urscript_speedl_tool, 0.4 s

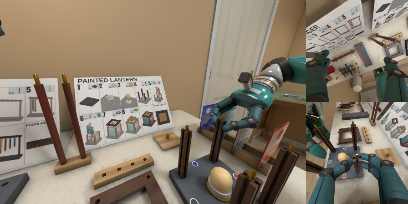R 194 143 255, -75 62 -25, -33 -2 95, 11, tips 0 -14 144, 12 14 145, -12 15 145. L -394 -85 246, 0 100 -1, 100 0 -7, 126, tips 0 75 145, 12 -74 147, -12 -74 147. Base. Camera 292, 0 29 96, 100 0 0

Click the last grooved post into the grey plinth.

speedl(in_tool([-0.015, -0.001, 0.012, 0.00, 0.00, 0.00]), a=5) # right
rq_move(255) # right
set_thumb([0.000, 0.000, 0.000]) # right
set_index([0.000, 0.000, 0.000]) # right
set_middle([0.000, 0.000, 0.000]) # right
speedl(in_tool([0.000, 0.000, 0.000, 0.00, 0.00, 0.00]), a=5) # left
rq_move(0) # left
set_thumb([0.000, 0.000, 0.000]) # left
set_index([0.000, 0.000, 0.000]) # left
set_middle([0.000, 0.000, 0.000]) # left
set_base([0.000, 0.000, 0.000])
